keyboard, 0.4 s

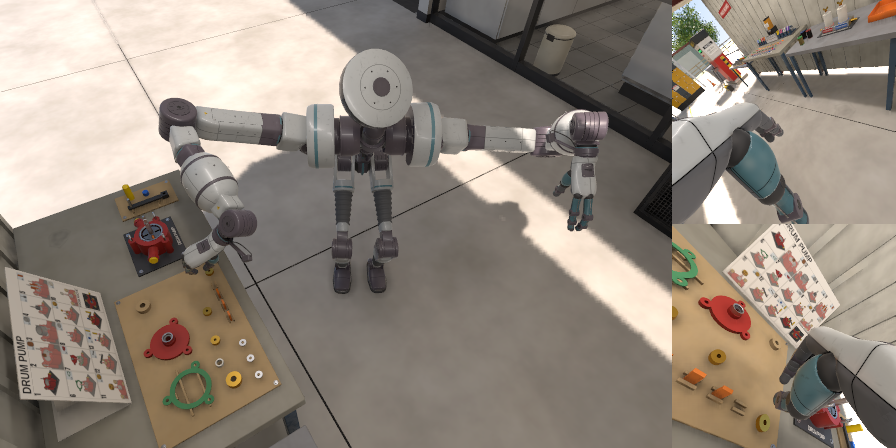R -438 1130 800, -26 94 23, -89 -14 -44, 5, tips 22 40 153, 24 76 155, 9 54 93. L 706 970 909, 0 100 0, -2 0 100, 119, tips 21 14 152, 30 -130 154, 6 -130 154. Base. Camera 1230, 0 75 66, 100 0 0

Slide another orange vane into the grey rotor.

R> d45 f13 s34 q1
